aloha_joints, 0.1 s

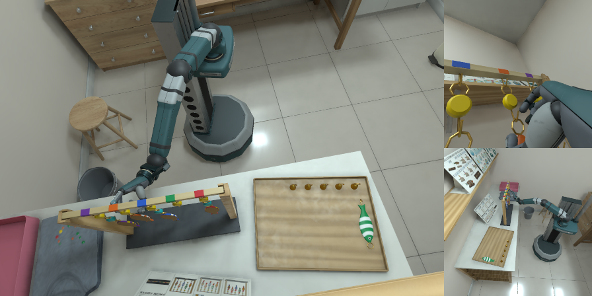R joints 100 64 52 -52 55, -51 -864 1134, 34 -94 3, -70 -23 68, 26, tips 16 19 107, 16 75 108, 6 43 73. Torso joints 568. Base. Camera 330 -932 1908, -14 38 -91, 99 13 -10
[1.741, 1.124, 0.905, -0.906, 0.952, 0.27, 0.016, 0.019, 0.107, 0.016, 0.075, 0.108, 0.006, 0.043, 0.073, 0.568, 0.000, 0.000, 0.000]

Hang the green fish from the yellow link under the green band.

[1.741, 1.118, 0.917, -0.912, 0.953, 0.27, 0.016, 0.019, 0.107, 0.017, 0.075, 0.108, 0.006, 0.043, 0.074, 0.568, 0.000, 0.000, 0.001]
